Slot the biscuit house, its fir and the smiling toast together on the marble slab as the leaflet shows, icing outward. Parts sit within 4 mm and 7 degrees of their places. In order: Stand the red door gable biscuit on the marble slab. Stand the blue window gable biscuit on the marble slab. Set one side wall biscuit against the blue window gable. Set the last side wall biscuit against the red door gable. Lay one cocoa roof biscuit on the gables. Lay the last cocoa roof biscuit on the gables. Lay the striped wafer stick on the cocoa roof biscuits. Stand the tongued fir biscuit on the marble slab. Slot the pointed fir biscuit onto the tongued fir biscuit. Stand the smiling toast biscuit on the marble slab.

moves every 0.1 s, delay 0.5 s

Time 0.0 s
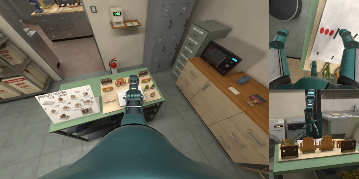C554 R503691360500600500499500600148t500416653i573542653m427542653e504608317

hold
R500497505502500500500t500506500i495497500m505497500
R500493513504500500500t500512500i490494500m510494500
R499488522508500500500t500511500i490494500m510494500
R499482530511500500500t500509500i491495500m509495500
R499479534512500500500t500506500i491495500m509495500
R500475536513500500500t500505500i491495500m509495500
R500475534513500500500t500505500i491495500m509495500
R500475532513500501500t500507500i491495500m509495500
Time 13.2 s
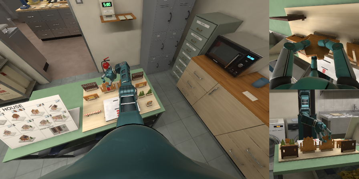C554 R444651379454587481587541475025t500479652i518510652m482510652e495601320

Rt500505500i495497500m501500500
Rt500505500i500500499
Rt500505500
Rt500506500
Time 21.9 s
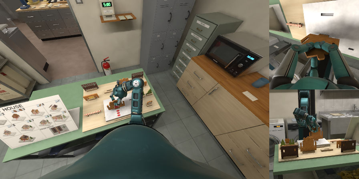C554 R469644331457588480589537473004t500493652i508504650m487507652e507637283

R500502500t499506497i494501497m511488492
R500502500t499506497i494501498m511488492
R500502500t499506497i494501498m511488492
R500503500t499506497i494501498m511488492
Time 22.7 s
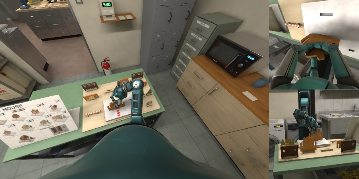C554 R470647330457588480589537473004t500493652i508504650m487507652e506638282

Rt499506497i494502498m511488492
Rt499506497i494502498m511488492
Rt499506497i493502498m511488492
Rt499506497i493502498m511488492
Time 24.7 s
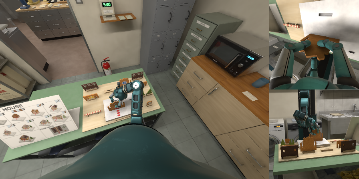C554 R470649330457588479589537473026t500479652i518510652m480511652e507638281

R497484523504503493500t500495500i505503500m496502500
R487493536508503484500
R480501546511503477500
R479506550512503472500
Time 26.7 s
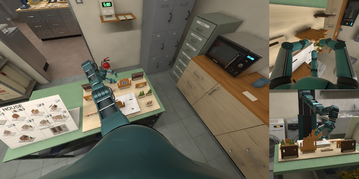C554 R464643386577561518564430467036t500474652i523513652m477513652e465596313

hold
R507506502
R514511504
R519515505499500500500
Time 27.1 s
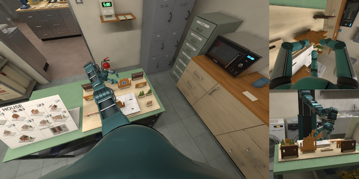C554 R465644386577561519564430467036t500474652i523513652m477513652e465597312

R521517506
R522518506
R520516505
R516513504
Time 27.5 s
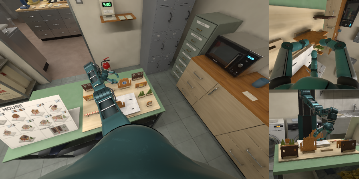C554 R466645387577561519564430467036t500474652i523513652m477513652e466598312

R512509503
R506505501
hold
R500500500
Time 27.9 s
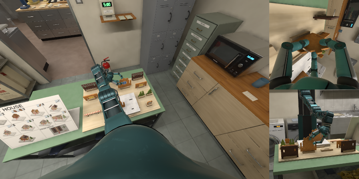C554 R474652389577561519564430468036t500474652i523513652m477513652e471601313

Rt500502500i499499500m502499500
Rt500504500i497498500m504498500
hold
Rt500504500i497498500m504498500
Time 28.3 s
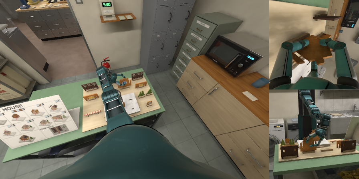C554 R480656390577561519564430468036t500474652i523513652m477513652e474603314

Rt500504500i497498500m504498500
Rt500504500i497498500m504498500
Rt500504500i497498500m504498500
Rt500504500i497498500m504498500
Rt500504500i497498500m504498500
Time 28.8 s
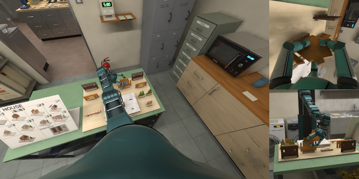C554 R480657390577561519564430468029t500478652i521512652m481511652e474603313

Rt500504500i497498500m504498500
Rt500504500i497498500m504498500
Rt500499500i497498500m501500500
Ri496498500
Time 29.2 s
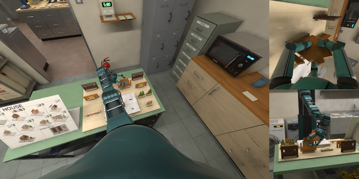C554 R480657390577561519564430468020t500482652i518510652m484509652e474603314

Ri496498500m500500499
Ri496497500
Ri495497499
Ri495497499
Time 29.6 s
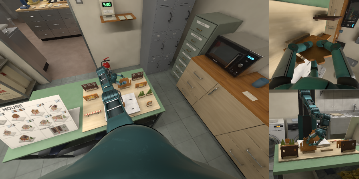C554 R480657390577561519564430468013t500486652i514508652m488507653e474603313

Ri495497499
Ri495497500
Rt500501500i498499499m503498499
Rt500504498i494497496m507496496
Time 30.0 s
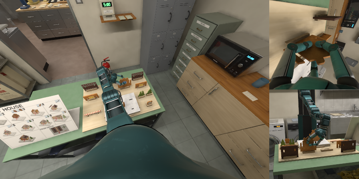C554 R480656390577561519564430468012t500485652i511506653m486508653e474603314

Rt500507497i491495493m511493494
Rt500507497i489494493m512493494
Rt500505498m512493494
hold
hold
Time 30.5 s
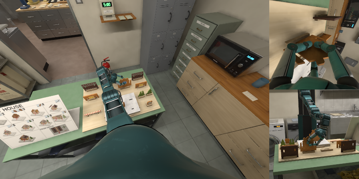C554 R480656390577561519564430468010t500485652i507504653m486508653e474603314

R500498500
R500494500e500495500
R500488500e500488500
R500482500e500482500
R500477500e500481499
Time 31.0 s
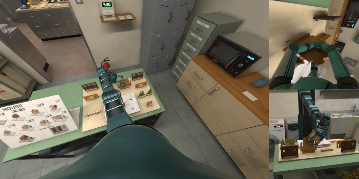C554 R480657390577561519564430468004t500490650i506504652m487508652e474603314

R500475500e500482499
R500479499e500483499
R500481500e500481499
R500481500e500480500
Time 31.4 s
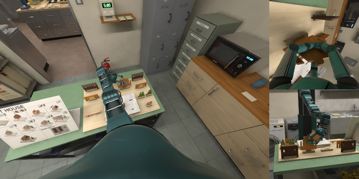C554 R480656390577561519564430468004t500491650i506503652m487508652e474604313

R500480500e500481500
R500481500e500482499
R500482500e500482499
R500482500e500482500
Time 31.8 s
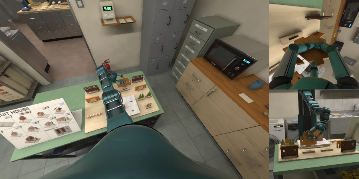C554 R480655390577561519564430468004t500491650i506503652m487508652e474604313

R500484500e500482500
R500484499e500482499
R500481500e500481499
R500481500e500481500
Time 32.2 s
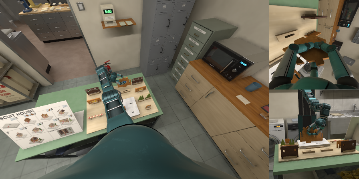C554 R480654390577561519564430468004t500491650i506503652m487508652e474604313

R500481500e500482500
R500482500e501483499
R500483500e500483499
R500483500e500482499
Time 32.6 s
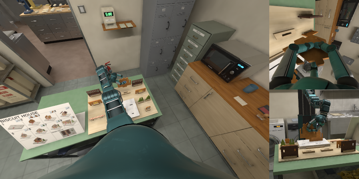C554 R480655390577561519564430468004t500491650i506503652m487508652e474604313

R500484500e500482500
R500488500e500482500
Re500487499
hold
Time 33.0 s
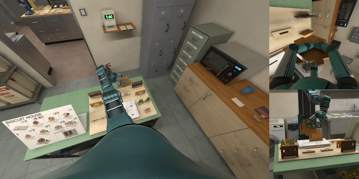C554 R480654390577561519564430468004t500491650i506503652m487508652e474604313

hold
R500499500
hold
R500499500500499500500
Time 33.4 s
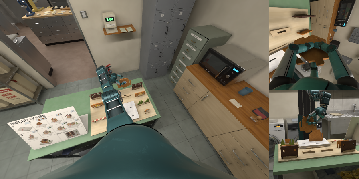C554 R480656390577561519564430468004t500491650i506503652m487508652e474604314

R499502497500493500500
R498505492500485500500
R498510487499476500500
R499512484499468500500
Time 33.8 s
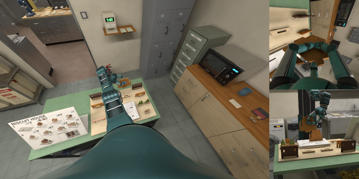C554 R480657390577561519564430468004t500491650i506503652m487508652e474603313

R499512481499464499500
R498511480499463499500
R498511481499463499500
R498511482500463499500
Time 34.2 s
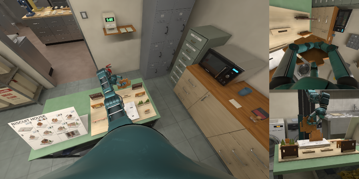C554 R479658388573562530568430478004t500491650i506503652m487508652e476611308

R497511483500463499500
R496511483500463499500
R496511483500462499500
R496511483500462499500
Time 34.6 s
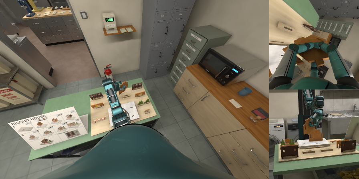C554 R477664381548562562570430517004t500491650i506503652m487508652e485630291

R496512483500463499500
R495512484500463499500
R495512484500462499500
R495511484500462499500
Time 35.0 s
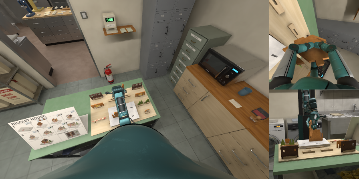C554 R474669373503562579546429554004t500491650i506503652m487508652e496640276

R495511485500462500500
R495511485500462500500
R496512485500462500500
R495512484500462499500
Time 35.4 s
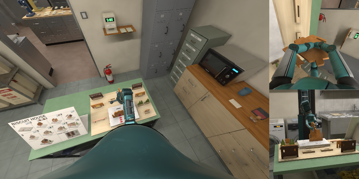C554 R471674366467562571515429569004t500491650i506503652m487508652e500641274

R495511484500462500500
R495510483500463500500
R496510484500466500500
R496510487500470500500
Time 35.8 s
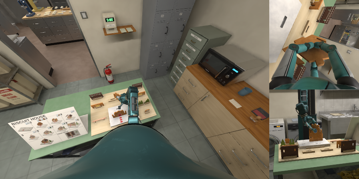C554 R468679358431561538472428564004t500491650i506503652m487508652e504638282

R498514492500481499500
R499517497
R500513499500499500500
hold
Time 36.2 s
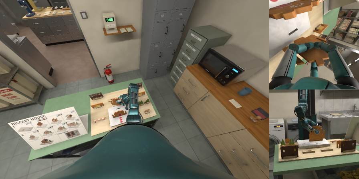C554 R466683351421561502446428544004t500491650i506503652m487508652e503633290

hold
hold
hold
hold
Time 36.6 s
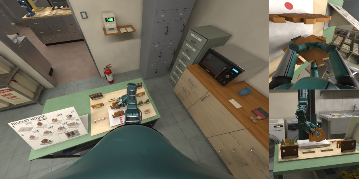C554 R465690347423561483437429530004t500491650i506503652m487508652e502629297

hold
R500501499
R499502499
R499503500
R499504501
R499504500
R500504500
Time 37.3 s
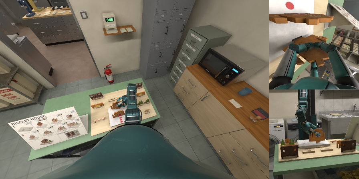C554 R465690347423561484437428530004t500491650i506503652m487508652e502628298

R500504499
R500503500
R500502500
R500502500
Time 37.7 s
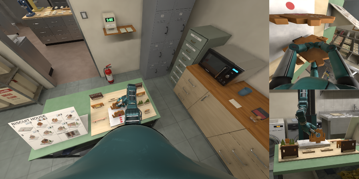C554 R465692347422561484437428530004t500491650i506503652m487508652e502628298

R501502500
R500502500
R500502500
R500504500
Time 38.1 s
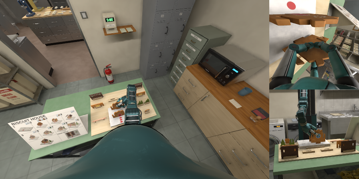C554 R465693347422561484437428530004t500491650i506503652m487508652e501628298

R500505500
R500504500
R500503500
hold
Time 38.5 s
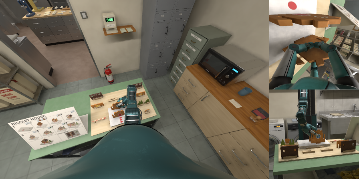C554 R465694347422561484437428530004t500491650i506503652m487508652e502627299

hold
hold
Rt500501499i492495495m510494495
Rt500497501i499500498m505497497
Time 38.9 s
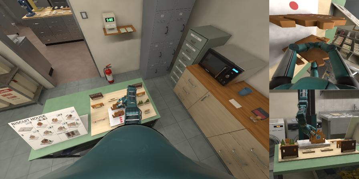C554 R465696347422561484437428530004t500491650i506503652m487508652e501627300

Rt500491502i509505500m498501499
Rt500489502i512507501m495503500
Rt500491502i512507502m494503501
R500500500i507504501
Ri502501500m498501500
hold
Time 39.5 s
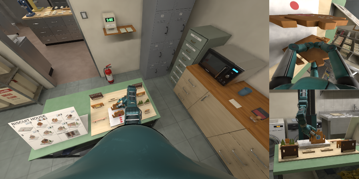C554 R465696347422561484437428530005t500490650i506504652m487508652e501627300

R504497501
R511491503
R517486504
R520484504
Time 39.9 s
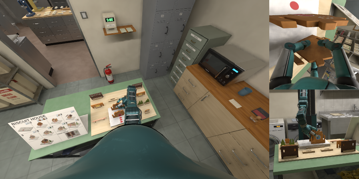C554 R465696347423561484437428530026t500479653i519511653m482511653e501627300

R521484504
R521483504
R517479507500501500500t500498500i502501500m499501500
R508472512501503499500
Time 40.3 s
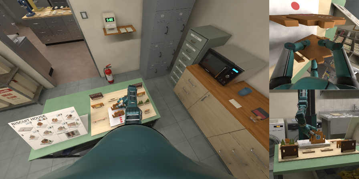C554 R468694348423561484437428530026t500478653i519511652m481511652e503627299

R494470519501509499500
R476476529499519498500
R463483535496527498500
R457485536493531497500
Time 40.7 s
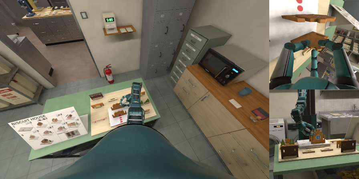C554 R476688349423561484437428530026t500478653i519511652m481511652e506627299

R456486532490533497500
R456486528487534497500
R458487522486534497500
R459487516485533497500
